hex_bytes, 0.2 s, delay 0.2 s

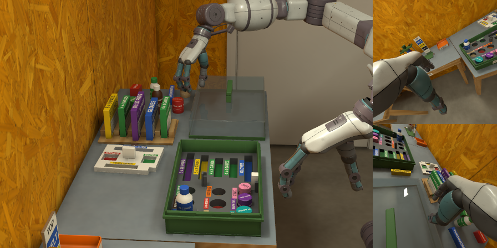R 11 792 1932, 5 100 -7, -74 0 -67, 46, tips 21 25 153, 30 91 154, 6 91 154. L 257 641 1019, 0 100 0, 100 0 5, 119, tips 21 14 152, 30 -130 154, 6 -130 154. Base. Camera 913, -1 44 90, 100 2 0

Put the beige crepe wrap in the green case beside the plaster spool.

6076B87FC8197CD7E19BA800800800800800800800800800800800800800800800000800800800800800800800800800800800800
